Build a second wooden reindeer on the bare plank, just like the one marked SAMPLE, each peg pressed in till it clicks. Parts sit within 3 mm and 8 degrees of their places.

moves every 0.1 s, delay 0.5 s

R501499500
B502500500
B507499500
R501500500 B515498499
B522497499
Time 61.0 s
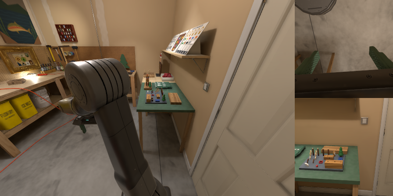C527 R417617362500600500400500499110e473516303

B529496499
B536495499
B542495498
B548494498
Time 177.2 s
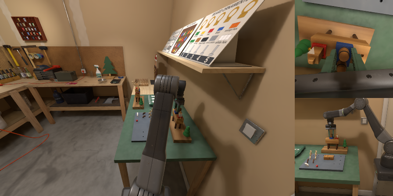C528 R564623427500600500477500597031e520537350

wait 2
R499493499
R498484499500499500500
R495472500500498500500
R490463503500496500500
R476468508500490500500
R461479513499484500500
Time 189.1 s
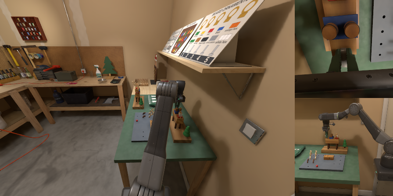C528 R568627441500600501400500502011e524548361

R499492499
R499484499
R498472499
R494464499
R479471499500501500500
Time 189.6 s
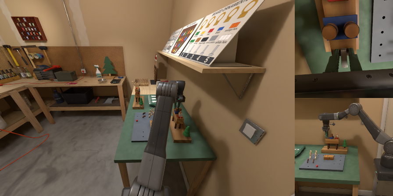C528 R568628440500600500400500502020e524548361

R462485499500503500500
R453502499500504500500
R452516499500503500517
R452523499500503500500
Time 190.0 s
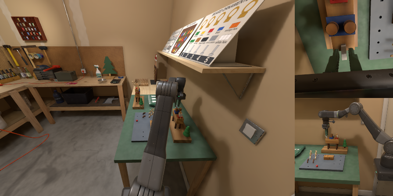C528 R567617440500600500400500502020e523546360

R451522499500503500500
R451522499500503500500
R452522499500504500500
R453522499500504500500
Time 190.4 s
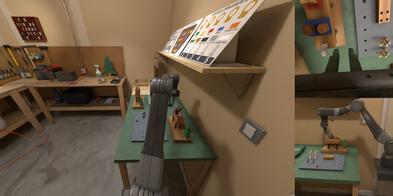C528 R552615441500600500400500507020e516542357

R453522499500503501500
R452523499500503501500
R452523499500503500500
R452523499500503500500
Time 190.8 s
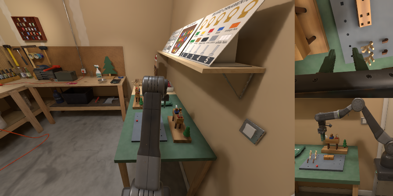C528 R531626441500600500401500511037e507539356

R452522499501503500500
R453522499501503500500
R454522500500503501500
R457522499500503501500
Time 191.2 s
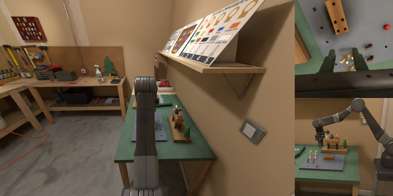C528 R510636441500600500401500517037e497540357

R463520499500503500500
R475516499
R487511499
R496505499
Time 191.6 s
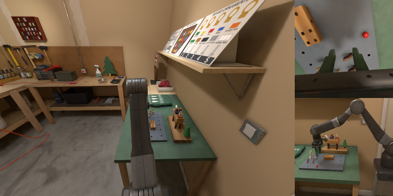C528 R489646442500600500402500521037e487543360

R499501499
hold
hold
hold
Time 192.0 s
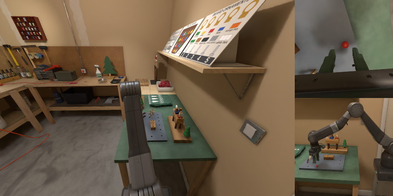C528 R476655442501600500403501524037e479547362

hold
R502499499
hold
R502499499
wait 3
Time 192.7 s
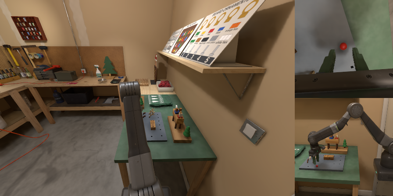C528 R475656442500600500403500524037e478548363

R500503499
R500508499
R500515499
R500519498501500501500
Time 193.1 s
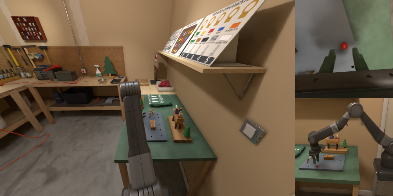C528 R475656442500600500403500524037e478548363

R500517498
R501511499
hold
R500500499
R500499499500500500463
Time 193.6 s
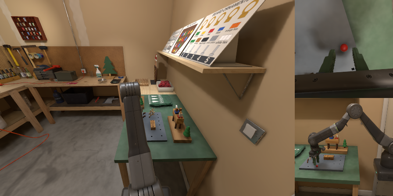C528 R475659442500600500403500524037e478550364

hold
hold
hold
hold
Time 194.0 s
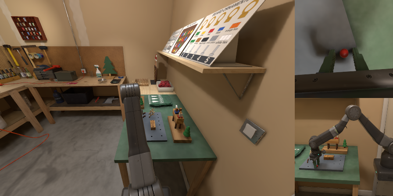C528 R475665441499600500403499524037e477552366

hold
hold
hold
R501494499
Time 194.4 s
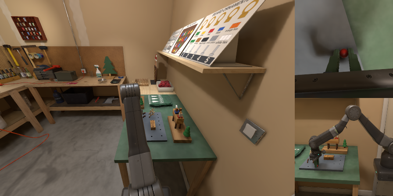C528 R475665442499600500403499524018e477552366

R502488498
R507481495500502500500
R514476490500503500500
R526477482500504500500
R535482476500506500500
R540486473499507500500
R541489472499507499500
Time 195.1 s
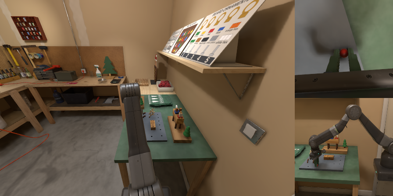C528 R475663441499600500403499524018e478551365

R541491471500507499500
R541492472500507500500
R538494474500507500500
R532496478500506499500
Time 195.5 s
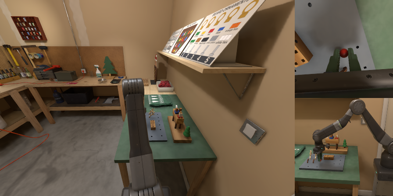C528 R485654434499600501405499531018e484542358

R522499484
R512502490499501500500
R505501496
hold
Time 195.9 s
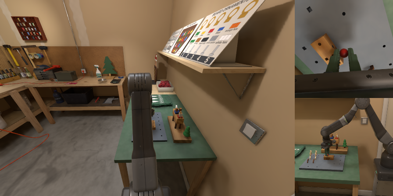C528 R503649422499600501409499541018e493534350

R500499499
hold
hold
hold
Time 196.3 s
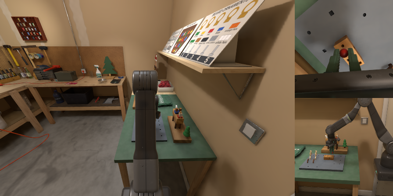C528 R513649415500600500411500546018e498531346

hold
R499500499
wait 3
R500502499
R500505499501501500500
R500507499
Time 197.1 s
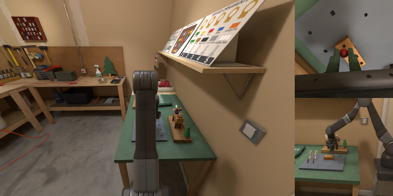C528 R513650415500600500411500546018e498531346

R500508499
R500508499
R500507499
R500506499
R500507499
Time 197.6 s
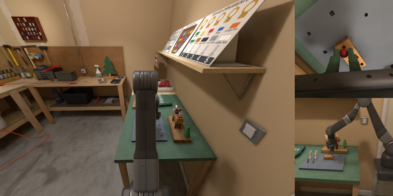C528 R513651415500600501412500547018e497531347

R500507499
R499506499
R499506499
R500508499
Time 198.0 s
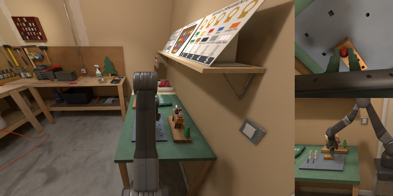C528 R513654415500600501412500547018e498532349

hold
hold
hold
R499503499
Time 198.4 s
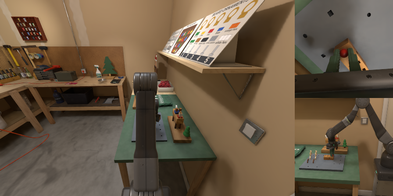C527 R513657415500600501412500547018e497534350

R499499499500500500510
hold
R500498499500500500500
hold
hold
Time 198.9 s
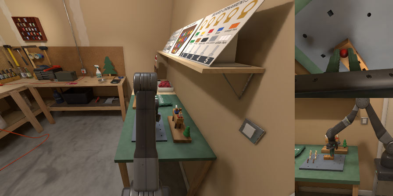C527 R514657415500600501412499547018e498534351

hold
hold
hold
R500494499
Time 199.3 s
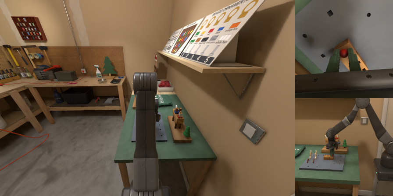C528 R513656415500600501411500547023e497533350

R499486500500501500500
R496475505500507501500
R492467512500514502500
R486471524499522502500
R480481535499528503500
R476496541499531504500
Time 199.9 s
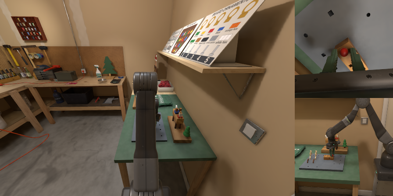C528 R513655415500600501412500547028e497533349

R475506542498532504500
R475512542498532504500
R476514541498531503500
R478514538498529503500
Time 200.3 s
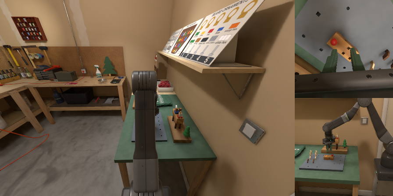C527 R508642426497600500431498572028e496533349

R481514532498525503500
R487511522499516502500
R493508512500507501500
R497503504501503501500
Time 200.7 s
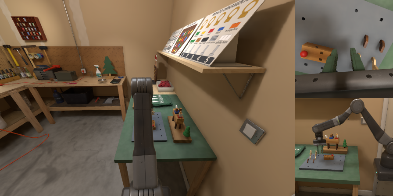C528 R497647444492600499472498596028e492545363

hold
R500499499500500500500
hold
R500500499
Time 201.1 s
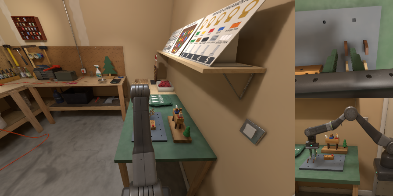C528 R491652454489599499497500600028e490554370

hold
R501502499
R501506499
R501513499
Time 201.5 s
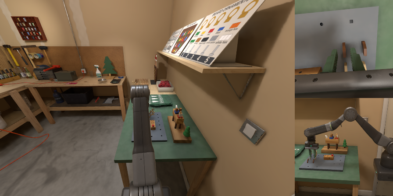C528 R491652455488599500499500600028e489555371

R500518499
R500520499501500500500
R500519499
R500515499
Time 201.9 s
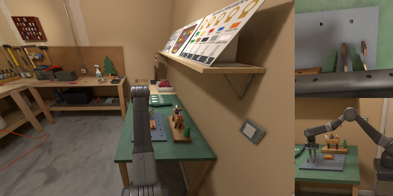C528 R491653455488599500498500600028e489556371

R500509499
hold
hold
R500499499500500500472
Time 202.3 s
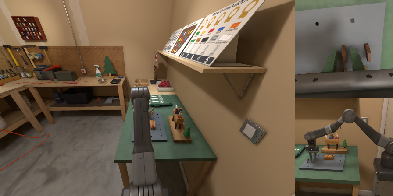C528 R491661455488599500499500600028e489559373

hold
hold
hold
hold
hold
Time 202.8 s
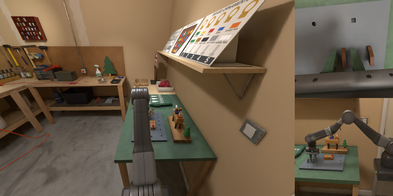C528 R491665455488599500498499600028e489561374

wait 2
R501495499
R501489498
R505481495500499499500
R510475491500499498500
R520475482500499497500
